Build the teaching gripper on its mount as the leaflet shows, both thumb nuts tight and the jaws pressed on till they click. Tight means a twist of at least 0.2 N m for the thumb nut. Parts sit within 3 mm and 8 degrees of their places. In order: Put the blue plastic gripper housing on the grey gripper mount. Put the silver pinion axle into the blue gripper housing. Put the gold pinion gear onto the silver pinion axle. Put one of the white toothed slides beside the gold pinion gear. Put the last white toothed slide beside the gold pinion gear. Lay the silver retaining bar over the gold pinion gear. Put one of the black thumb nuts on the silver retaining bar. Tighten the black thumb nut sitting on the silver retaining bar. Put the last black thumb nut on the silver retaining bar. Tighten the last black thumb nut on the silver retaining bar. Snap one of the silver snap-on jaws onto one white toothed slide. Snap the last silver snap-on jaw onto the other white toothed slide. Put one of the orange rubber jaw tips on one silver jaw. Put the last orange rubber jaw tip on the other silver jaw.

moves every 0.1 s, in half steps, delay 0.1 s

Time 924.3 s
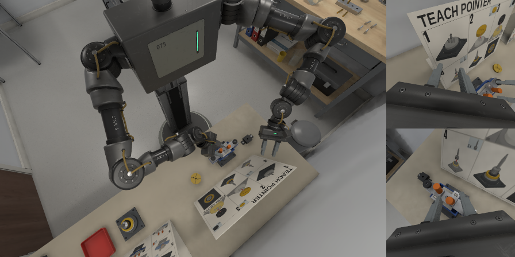C566 R528723315565575490485500401042e438647275 L576702303490571430401500514038e618627399

R448446508
R443442509
R444444508e479446484
R452452508
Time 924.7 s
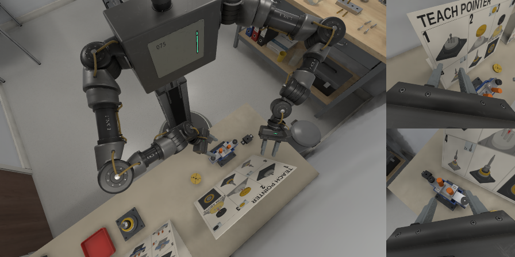C566 R517712316566575490485500401070e432641272 L576702303490571430401500514038e618627399

R464464505
R474476504
R486488501
hold
